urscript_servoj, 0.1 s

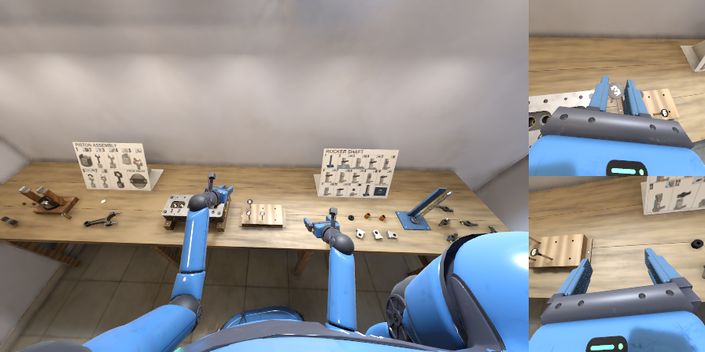R joints 22 -20 121 18 -54 157, 461 -308 168, 76 -4 -65, -5 -100 0, 94. L joints -7 10 100 18 -59 159, 651 88 236, 73 -36 -59, -44 -90 0, 30. Torso joints 801. Base. Camera 108 -12 906, 66 -10 -74, -15 -99 0
servoj([0.3775, -0.3562, 2.1091, 0.3081, -0.9409, 2.7387]) # right
rq_move(0) # right
servoj([-0.1162, 0.1771, 1.7378, 0.3221, -1.0236, 2.7692]) # left
rq_move(175) # left
set_torso([0.801])
set_base([0.000, 0.000, 0.0000])

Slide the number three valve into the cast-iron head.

servoj([-0.0203, 0.1671, 1.7510, 0.3166, -1.0267, 2.7688]) # left
rq_move(200) # left
set_base([0.000, 0.000, -0.0004])
